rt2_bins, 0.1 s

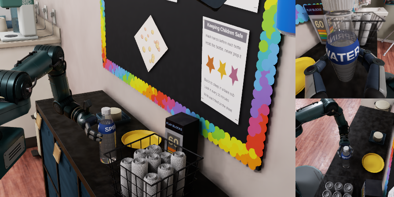R 409 -277 122, -47 -84 -26, -87 49 0, 56, tips 0 -38 122, 10 33 123, -10 32 123. Camera -707 -556 709, 93 10 -36, 12 -99 1

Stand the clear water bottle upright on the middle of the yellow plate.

0 138 122 136 128 128 137 155 128 128 128 128 128 128 128 128 128
